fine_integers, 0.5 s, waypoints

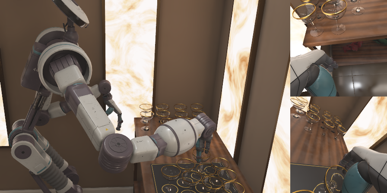R 680 -423 856, 2 0 -100, 68 73 1, 74, tips 22 10 153, 30 105 155, 6 104 154. L 365 210 747, -42 -26 -87, -89 -8 46, 119, tips 21 14 152, 30 -130 154, 6 -130 154. Base. Camera -86 -1654 1732, 32 87 -38, 94 -33 4
68044,-42343,85637,11474,29092,144,7426,2152,957,15344,2985,10477,15462,593,10369,15427,36544,20957,74684,19925,-17245,-2097,11900,2138,1351,15194,2991,-12963,15359,576,-13014,15447,0,0,0

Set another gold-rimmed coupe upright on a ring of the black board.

67786,-42701,83371,11378,28868,282,5937,2226,2127,15337,2955,9573,15447,606,9974,15360,36516,20929,74702,19928,-17248,-2099,11900,2135,1348,15195,2991,-12957,15361,574,-13007,15449,-1,1,1
